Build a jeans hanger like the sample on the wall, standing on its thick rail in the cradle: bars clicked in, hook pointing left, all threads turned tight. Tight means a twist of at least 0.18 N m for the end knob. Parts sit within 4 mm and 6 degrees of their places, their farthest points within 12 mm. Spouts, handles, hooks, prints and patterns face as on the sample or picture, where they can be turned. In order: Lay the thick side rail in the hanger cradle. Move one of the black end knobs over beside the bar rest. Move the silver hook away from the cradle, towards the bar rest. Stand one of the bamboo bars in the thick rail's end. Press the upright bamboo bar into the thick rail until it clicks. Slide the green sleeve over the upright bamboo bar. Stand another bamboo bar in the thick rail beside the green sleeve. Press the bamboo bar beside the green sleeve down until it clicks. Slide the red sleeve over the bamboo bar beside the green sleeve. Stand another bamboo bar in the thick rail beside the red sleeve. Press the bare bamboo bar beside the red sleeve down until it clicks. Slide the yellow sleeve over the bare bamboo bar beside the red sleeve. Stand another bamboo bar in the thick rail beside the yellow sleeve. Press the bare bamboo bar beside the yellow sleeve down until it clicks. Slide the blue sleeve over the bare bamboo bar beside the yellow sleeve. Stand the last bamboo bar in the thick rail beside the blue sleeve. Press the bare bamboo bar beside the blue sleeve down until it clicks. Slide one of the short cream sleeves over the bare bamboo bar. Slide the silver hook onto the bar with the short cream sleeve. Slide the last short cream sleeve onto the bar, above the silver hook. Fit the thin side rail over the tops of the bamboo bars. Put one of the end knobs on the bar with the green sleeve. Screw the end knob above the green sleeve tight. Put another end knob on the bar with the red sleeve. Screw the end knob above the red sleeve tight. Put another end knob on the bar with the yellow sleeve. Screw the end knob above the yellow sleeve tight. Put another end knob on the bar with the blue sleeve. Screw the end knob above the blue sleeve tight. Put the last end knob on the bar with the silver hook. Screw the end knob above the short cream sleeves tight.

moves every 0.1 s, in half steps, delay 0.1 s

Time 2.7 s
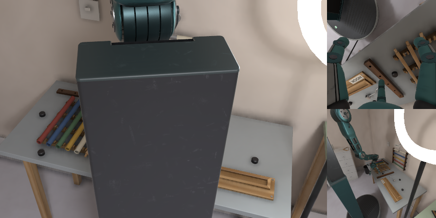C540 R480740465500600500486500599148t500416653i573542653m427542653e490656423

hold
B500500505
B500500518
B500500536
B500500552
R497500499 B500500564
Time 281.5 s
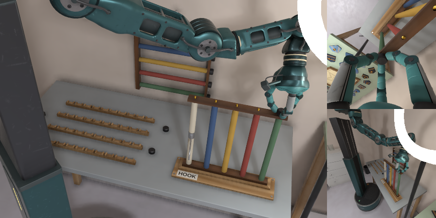C540 R593674459501600500511500599019t500483651i516509651m485508652e529619463

Rt501513494i480487488m520494490
Rt501512494i480488488m518493490
Rt500506497i490494495m509497496
Rt500499500i500500501m500500501
Ri501500500m499500500
Rt500499500i501501500m499501500
R500496500t500498500i502501499m499501499
R500488500t500498500
R501480502502500499500t500498500m499501500
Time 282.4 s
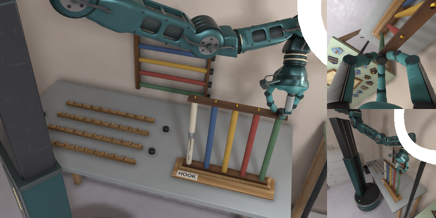C540 R593673459500600499512501599025t500480652i519511652m482510652e530617463

R499476503m499500500
R498482501503474501500t500499500m498501500
R498492501503432501500t500498500i501500501
R498500501500400500500m498501500
R498500501499390498500
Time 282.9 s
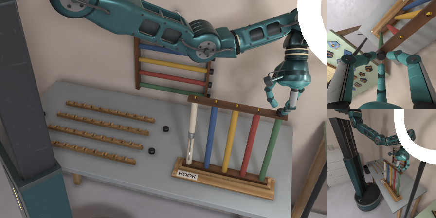C540 R593669459500600501491499600028t500478652i520511652m481511652e527622463

R499500498499388498500
R499500498500388500500
R499502498500390500500
R499506498500390500500
R501508497501416497500
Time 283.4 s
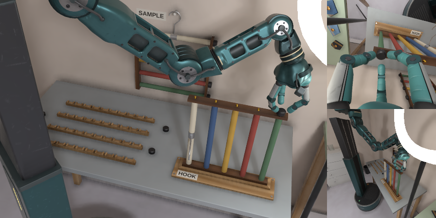C540 R592669460499600501412499548030t500477652i520512652m480512652e517637458

R501504497501458497500
R500500500
hold
hold
hold
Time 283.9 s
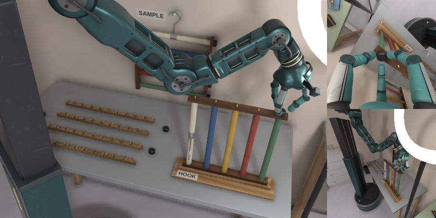C540 R593670459500600501401500512030t500477652i520512652m480512652e515640454

hold
R497500499
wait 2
R500500500
hold
R500502500t500502500i498499500m502499500
R500508500t500504500i496498500m503498500
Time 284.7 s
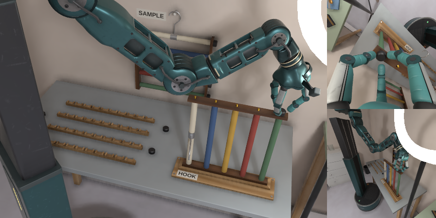C540 R592670459500600501401500512030t500477652i520512652m480512652e515640454

R501512502i496498500
Rt500504500i496498500m503498500
R500504500500502500500t500499500i496498500m503498500
Ri501500500m503498500
R498502501501512502500t500501500i498499499m501500500
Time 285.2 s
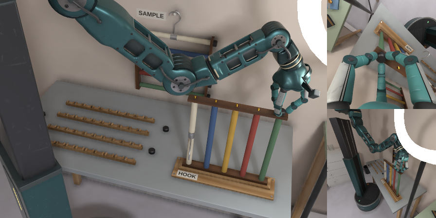C540 R593672459500600501401500513022t500481652i516509653m483510652e515640454

R500502500501548502500t500507498i492495496m506496497
R501502502499584503500t500512495i485491492m513493493
R499502503498604501500t500514493i482489490m516490490
R499502503498610501500t500510496i488493494m511493494
R501504502498612501500t500504499i495497498m504497498
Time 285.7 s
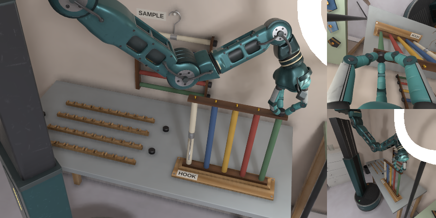C540 R592672459500600501425499566016t500482651i513508651m486508651e519635460

R500504500499612503500i496497498m503498499
R500504500499612503500i496497498
R500504500498602501500
R500504500498564501500
hold
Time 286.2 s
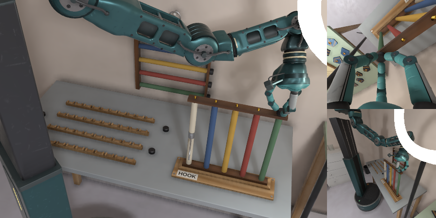C540 R592672459501600500507500600018t500482652i514508652m485508651e530618463

R497504499501504502500
hold
hold
R500494500t500503498i497497498m503497498
R501484502501492502500t500501499i499499499m501499499
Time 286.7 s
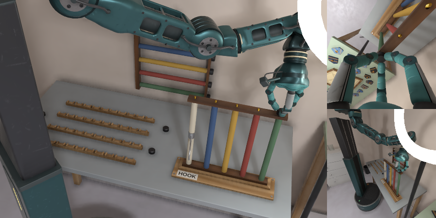C540 R592672459500600500512500599018t500482652i514508652m485509652e530617463

R501486502500456500500t500499500i501500500m499500500
R499494503502416499500t500496501i505503501m496502501
R496500500500394500500t500496501i505503501m496503501
R499498498500390500500t500497501i504502501m497502501
R499500498499388498500m498501501
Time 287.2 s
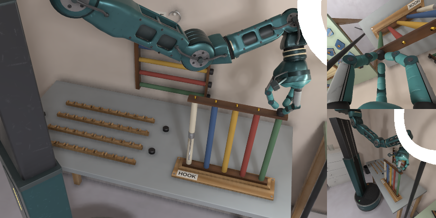C540 R592669460500600501456499590023t500480652i517510652m483510651e522631461

R499502498502388499500
R499504498502388499500
R501506497499396498500
R502506499499432498500
R500502500
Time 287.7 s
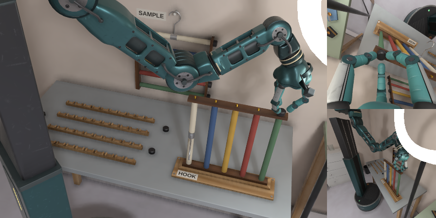C540 R592670459500600500401500517025t500479652i518510652m482510652e515640455

hold
hold
R500508500t500502500i499499500m502499500
R500514500t500504500i497498500m504498500
Rt500504500
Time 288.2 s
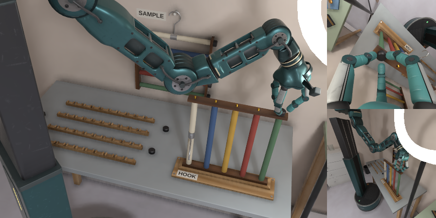C540 R593671459500600500401500512025t500479652i518510652m482510652e515640455

R498504501500508500500t500499500i501500500m504498500
R498504501500544500500t500504498i495497497m506497497
R498504501501584502500t500505498i493496497m506496497
R499504503501606502500m505497497
R499504503499612503500t500505498i495497498
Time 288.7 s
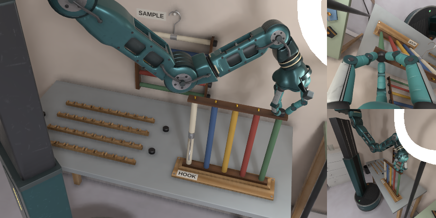C540 R592672459500600501408500540019t500481652i516509651m486508652e516639457

R499504503498612501500
R498504501498614501500
R498504501499614503500
R498502501499606503500
R497502499497568504500
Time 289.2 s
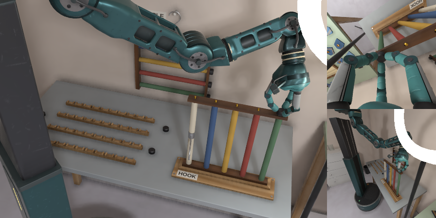C540 R593672460501600502491499600019t500482652i515509651m485508652e528621463

R497502499498528501500
hold
R496502500500502500500
hold
hold
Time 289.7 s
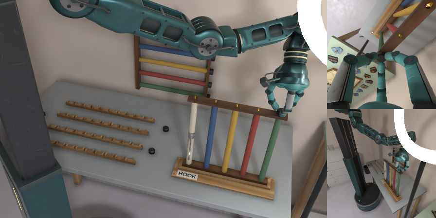C540 R593672459501600501512499599019t500482652i515509651m485509652e530617463

R498492501t500503499i497497499m504497498
R498482501501492502500t500501500i499499500m501499500
R499484503501456502500t500499500i501501500m499500500
R501494502500416500500t500496501i504502501m495503501
R498500501499394498500t500496501i504502501
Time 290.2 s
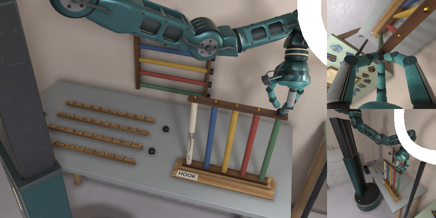C540 R593669460500600501501499600016t500483651i514508651m487508652e529620463

R499500498499390498500i503502501
R498500496500390500500m498501500
R499500498500388500500t500499500
R499504498502388499500i501501500
R499506498501396497500
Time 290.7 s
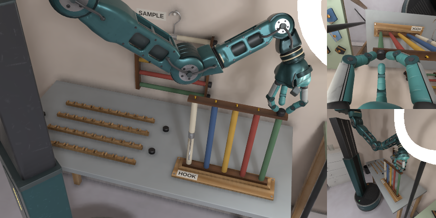C540 R592669460499600501418499558025t500479652i518510652m482511652e518636459

R500506500501434497500
R500502500499472498500
R500500500500496500500
R500500500
R500502500t500502500i498499500m502499500
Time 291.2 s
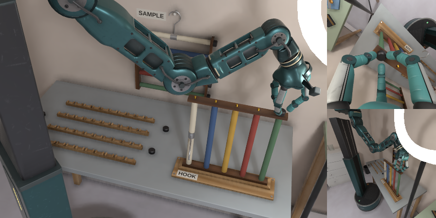C540 R592670459500600500401500512026t500479652i519511652m482511652e515640455

R499508498t500505500i496498500m504498500
R499512498
R500510500t500505500i496498500m504498500
R500506500501508502500t500499500i501500500m504498500
R498506501501544502500t500503499i496498498m504498498
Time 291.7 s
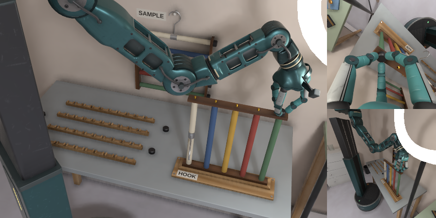C540 R593671459501600501401501513019t500483653i516509653m485509653e515640454

R498506501499582503500t500505497i493496496m506497496
R499506503499606503500i493496497m505497497
R499504503499612503500
R499504503498614501500
R498504501498612501500
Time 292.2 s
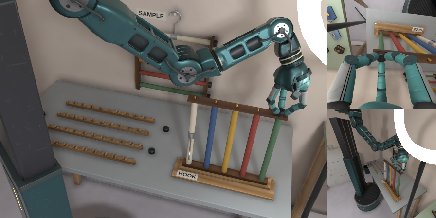C540 R593672459500600501437499578017t500483652i515508652m486508652e521632461

R498504501499612503500
R498504501499606503500
R497504499499570503500
R497502499498530501500
hold
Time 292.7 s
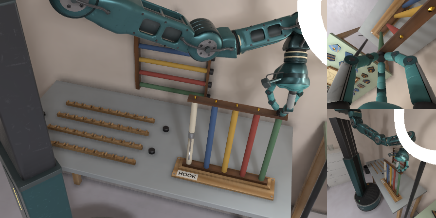C540 R593672459500600501509499600017t500483652i515508652m486508652e530618463

hold
R498494501t500504499i496497498m504498498
R498484501501492502500t500501500i499499500m501499500
R499486503501456502500t500499500i501501500m499500500
R501494502500416500500t500494501i505503501m495503501
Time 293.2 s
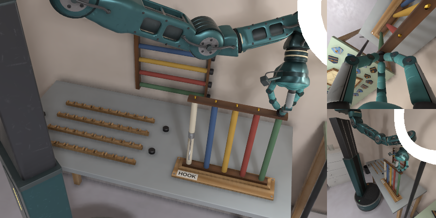C540 R593670459500600501508499600013t500485651i512507651m487507651e529620463

R498500501499394498500i505503501m495503501
R497498499501390497500
R498500496500390500500t500498500
R499500498500388500500m499501500
R500504500499388498500i501501500
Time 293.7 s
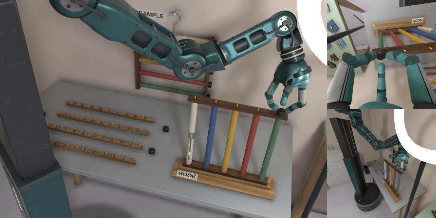C540 R592669459499600501425499566025t500479652i518510652m482510652e518636459

R501508497501396497500
R501506497501434497500
R500500500500474500500
R498500501500496500500
hold
